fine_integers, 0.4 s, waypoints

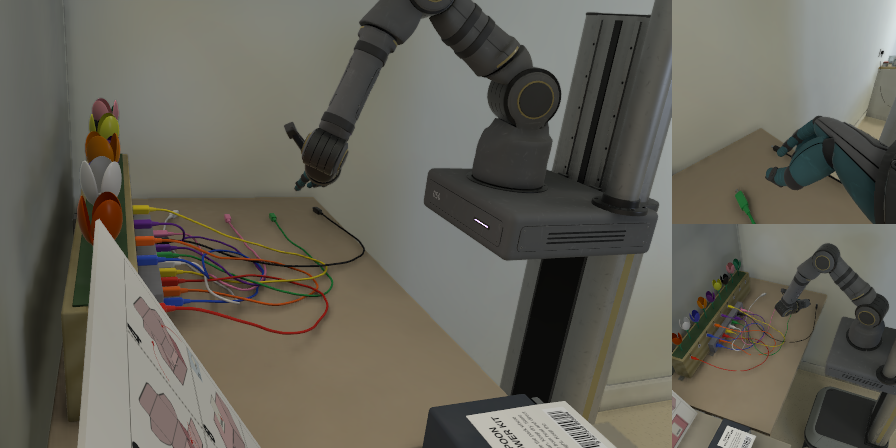R 393 -187 89, 33 -69 -65, -90 -44 0, 10, tips 12 23 105, 13 55 105, 5 37 62. Base. Camera 740 908 413, -34 -88 -33, -94 33 10
39268,-18748,8860,21257,-13269,9796,1036,1218,2316,10482,1297,5542,10525,502,3682,6219,0,0,0

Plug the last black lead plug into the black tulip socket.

32544,-22700,3442,18545,-15779,8659,1028,1233,2316,10487,1350,5530,10525,512,3684,6185,1,1,0
